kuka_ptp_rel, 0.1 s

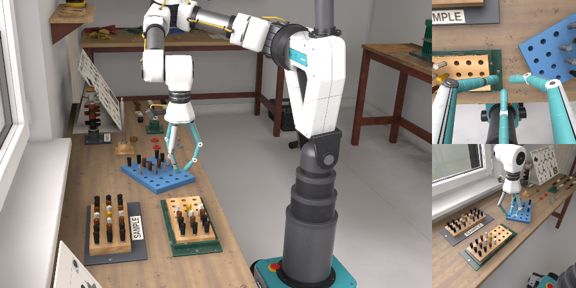R joints 114 33 -115 117 -85 70 26, 418 -56 103, 0 0 -100, -58 -81 0, 21, tips 0 -17 199, 15 8 199, -15 8 199. Torso joints 248. Base. Camera 690 1234 700, -26 -89 -37, -96 27 2

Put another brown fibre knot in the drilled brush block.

PTP_REL {A1 0.28, A2 3.61, A3 -0.54, A4 0.40, A5 -0.47, A6 0.58, A7 -3.04}
